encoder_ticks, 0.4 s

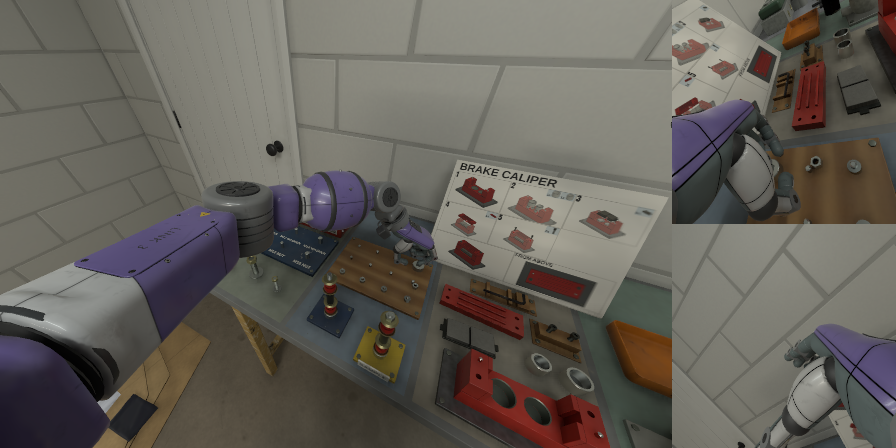R joints 38 50 21 129 -102 52 -103, 459 -226 467, 37 92 -9, 91 -35 21, 96, tips 15 -12 123, 21 106 124, 4 106 125, -13 107 122. L joints 97 16 -92 58 108 -49 -40, 579 -30 67, -5 -2 -100, -30 96 0, 12, tips 17 -28 107, 18 -66 108, 7 -44 74, -10 -40 66. Torso joints 481. Base. Camera 142 28 523, 73 26 -63, 33 -94 0
2484,2618,2286,3518,887,2636,878,96,15,-12,123,21,106,124,4,106,125,-13,107,122,3148,2229,1001,2712,3277,1487,1590,12,17,-28,107,18,-66,108,7,-44,74,-10,-40,66,481,0,0,2048

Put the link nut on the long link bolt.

2486,2619,2286,3518,888,2636,878,96,15,-12,123,21,106,124,4,106,125,-13,107,122,3139,2177,1010,2640,3282,1478,1514,12,17,-28,107,18,-66,108,7,-44,74,-10,-40,66,480,0,0,2048
